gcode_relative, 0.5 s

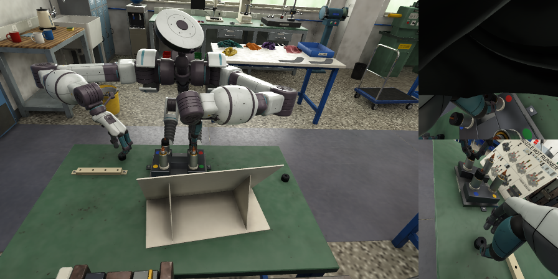R 587 -260 64, 0 0 -100, 64 77 0, 39, tips 21 29 153, 34 88 155, 9 88 154. L 607 57 123, 0 -3 -100, 100 -2 0, 23, tips 24 -37 153, 34 -80 154, 9 -80 154. Base. Camera 1422 32 717, -81 9 -58, 7 100 6

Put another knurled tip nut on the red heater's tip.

T1 G91 G1 X0.0 Y0.0 Z0.0 A0.0 B0.0 C0.0 S39.0
T2 G91 G1 X0.0 Y-0.5 Z0.2 A0.4 B-0.2 C-49.0 S8.1
